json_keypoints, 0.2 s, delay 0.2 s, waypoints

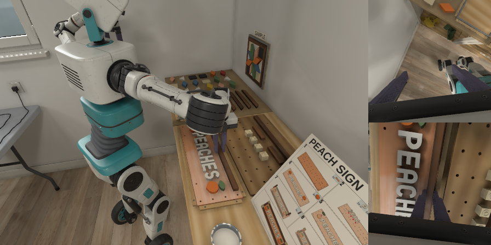R 289 -406 17, 0 0 -100, 81 -58 0, 19. L 289 340 321, 0 0 -100, 0 -100 0, 128. Base. Camera -260 -826 635, 54 63 -56, 72 -69 -8
{"right": {"points": [289.0, -405.4, 136.6, 273.2, -394.2, 16.6, 304.8, -417.0, 16.6]}, "left": {"points": [289.1, 340.3, 440.7, 289.2, 266.3, 320.7, 289.1, 414.3, 320.6]}, "base": [0.0, 0.0, 0.000]}

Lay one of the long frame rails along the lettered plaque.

{"right": {"points": [289.4, -405.4, 136.4, 269.1, -391.3, 16.5, 308.9, -419.9, 16.4]}, "left": {"points": [289.4, 340.8, 441.1, 289.4, 266.8, 321.1, 289.4, 414.8, 321.1]}}
